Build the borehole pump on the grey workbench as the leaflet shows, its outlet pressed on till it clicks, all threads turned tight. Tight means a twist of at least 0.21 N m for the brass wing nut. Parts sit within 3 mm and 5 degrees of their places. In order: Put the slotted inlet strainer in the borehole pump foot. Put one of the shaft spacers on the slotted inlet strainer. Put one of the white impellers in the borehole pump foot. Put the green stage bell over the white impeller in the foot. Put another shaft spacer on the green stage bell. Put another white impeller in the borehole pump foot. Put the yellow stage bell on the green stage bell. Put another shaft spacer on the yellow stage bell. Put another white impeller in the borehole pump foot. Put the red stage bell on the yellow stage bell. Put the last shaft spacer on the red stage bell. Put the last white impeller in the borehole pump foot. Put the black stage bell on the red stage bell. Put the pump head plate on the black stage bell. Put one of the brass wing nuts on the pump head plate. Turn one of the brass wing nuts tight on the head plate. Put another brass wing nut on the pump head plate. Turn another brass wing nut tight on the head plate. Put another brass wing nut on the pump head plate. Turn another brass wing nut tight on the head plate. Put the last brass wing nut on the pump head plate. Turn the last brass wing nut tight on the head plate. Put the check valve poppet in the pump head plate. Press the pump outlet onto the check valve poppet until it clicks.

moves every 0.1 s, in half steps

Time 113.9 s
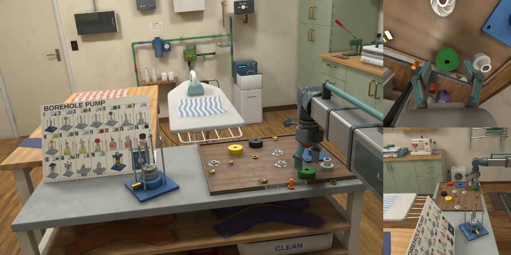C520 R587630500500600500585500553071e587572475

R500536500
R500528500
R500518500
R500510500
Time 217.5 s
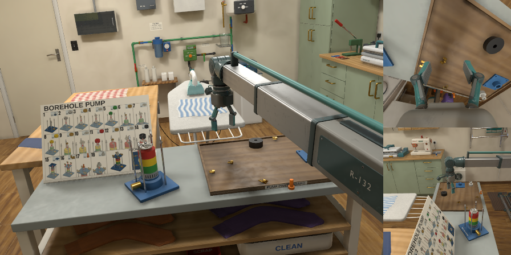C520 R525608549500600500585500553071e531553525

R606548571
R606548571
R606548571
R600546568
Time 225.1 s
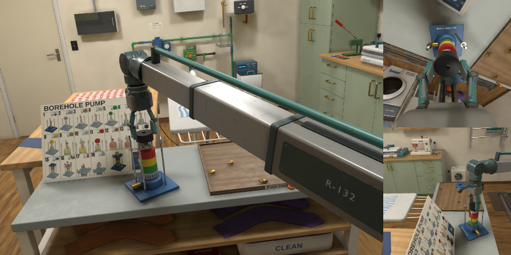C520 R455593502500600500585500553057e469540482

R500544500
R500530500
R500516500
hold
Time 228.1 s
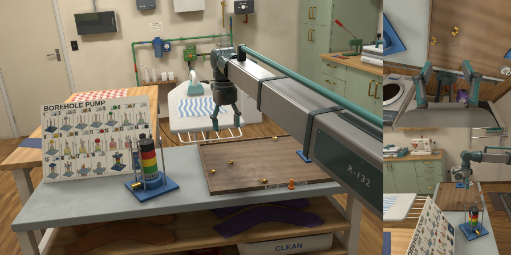C520 R526597519499600500594501534067e533544495

R633532530500512500500
R633532530500512498500
R633532530500512498500
R634532532500512498500
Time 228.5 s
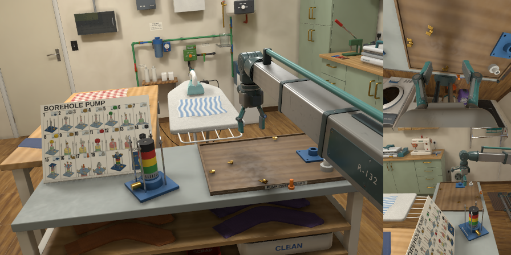C520 R548603524500600500596500527067e552549499

R634532532500512500500
R634532532500512500500
R635532530500512500500
R635532530500512498500
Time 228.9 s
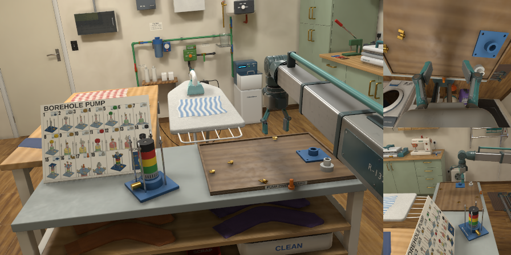C520 R567607528499600500598501521067e572553504

R635532530500514498500
R632532532500512498500
R626530531500512500500
R615528528500510500500
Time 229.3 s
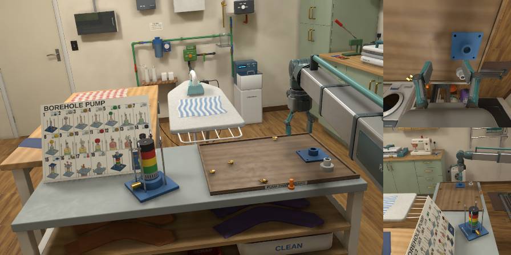C520 R592613534500600500599500513067e591558509

R590522521500508500500
R561516513
R531508507
R514502503500502498500
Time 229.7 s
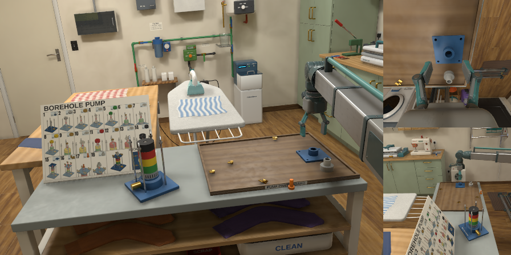C520 R605617537499600500600501510067e603561512

R504500501
hold
hold
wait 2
R500508500500500500482
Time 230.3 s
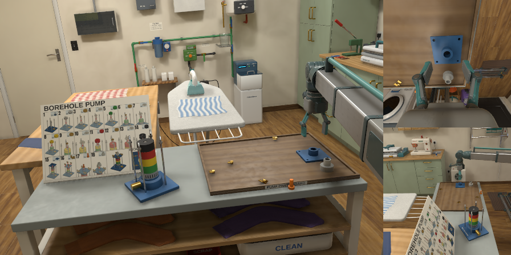C520 R605617537500600500600500509067e603561512

R500520500
R500540500
R500554500
R500558500
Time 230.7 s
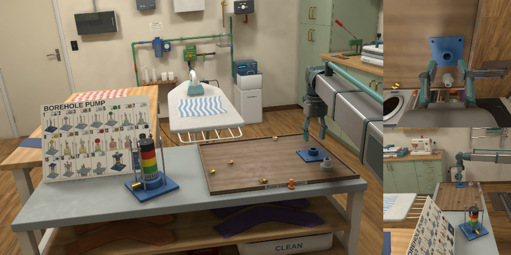C520 R605622537500600500600500509049e603565512

R500554500
R500548500
R500544500
R500538500
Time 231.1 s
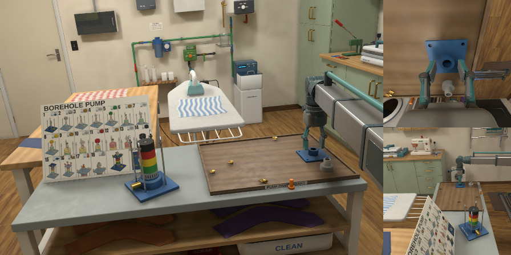C520 R605630537500600500600500509049e603573512

R500530500
R500520500
hold
hold
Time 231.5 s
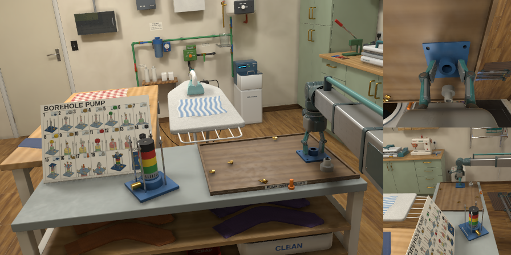C520 R605635537500600500600500509049e603577512

hold
hold
R500500500500500500479
hold
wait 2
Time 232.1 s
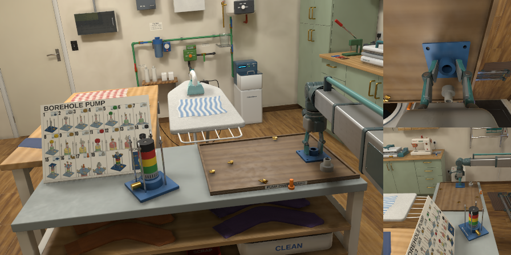C520 R605635537500600500600500509039e603577512

hold
hold
hold
hold
R500500500500500500490
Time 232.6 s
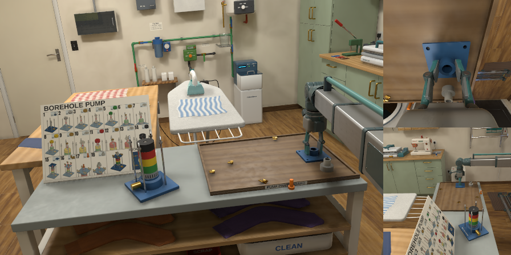C520 R605635537500600500600500509036e603577512

hold
hold
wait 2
R500488500
R500472500
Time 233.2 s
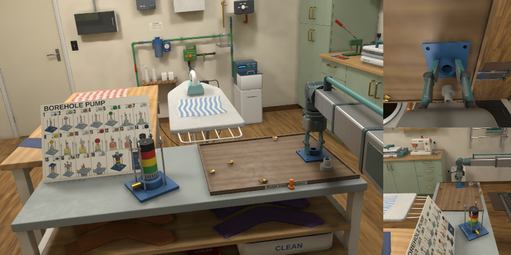C520 R605634537500600500600500509035e603577512

R498440500
R493414496
R471394492500498500500
R444392486500496500500
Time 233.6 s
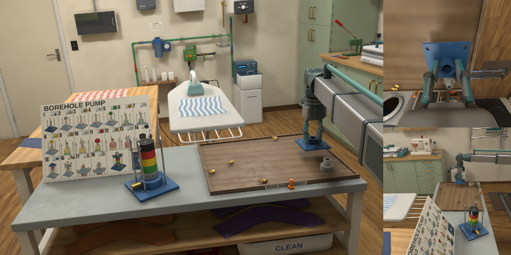C520 R603620536500600500600500510035e601566512

R412408479500492500500
R391430475500490500500
R378448470500488500500
R372458469500488500500
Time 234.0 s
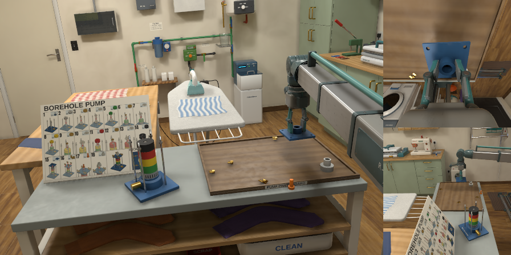C520 R585609532500600500599500515035e587555508

R370460468500488502500
R370462468500488502500
R369462470500488502500
R369460470500488500500
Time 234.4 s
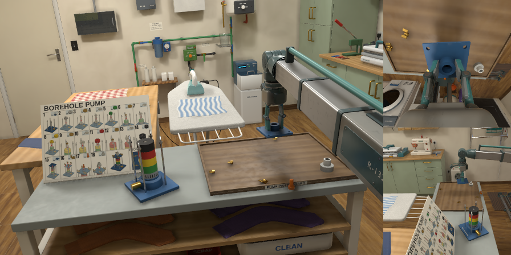C520 R563602527500600500598500522035e568549503

R370460468500488500500
R370462468500488500500
R370462468500488502500
R369460470500488502500
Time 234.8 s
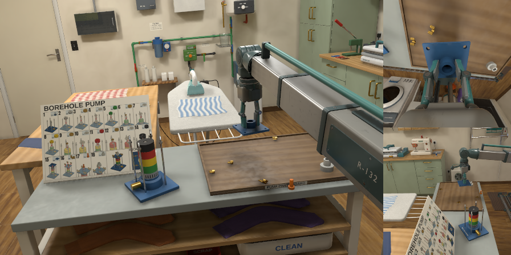C520 R541596522500600500596500529035e549543499

R370460468500488500500
R370460468500488500500
R370462468500488500500
R369460470500488502500
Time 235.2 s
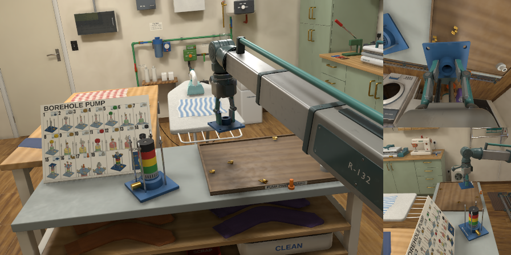C520 R520590517500600500594500535035e530538494

R369460470500488502500
R370462468500488500500
R368464468500488500500
R368468468500488500500
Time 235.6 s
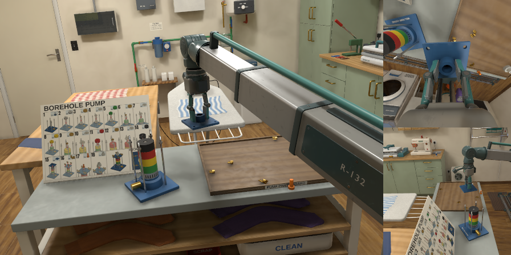C520 R498584512500600500591500542035e510532490

R368472468500488502500
R368480468500488502500
R366486468500488500500
R365492470500488500500
